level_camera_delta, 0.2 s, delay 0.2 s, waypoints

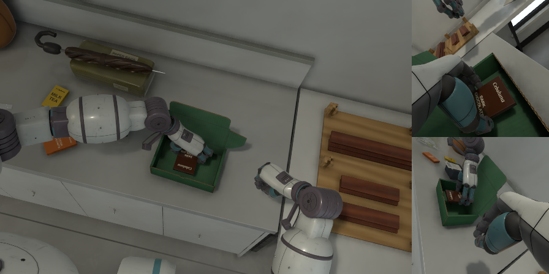R 289 1141 372, -7 99 11, -55 -13 82, 0, tips 20 50 153, 30 64 155, 6 63 154. L 60 1261 520, 5 100 7, -96 2 29, 69, tips 22 -10 153, 29 -99 155, 6 -100 154. Base. Camera 1342, 8 90 42, 100 -9 0

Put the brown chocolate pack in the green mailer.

R499499500500499500501t500501500i500498500m500500500 L503532499500499500485t501478498i500516498m500505499 B500500500
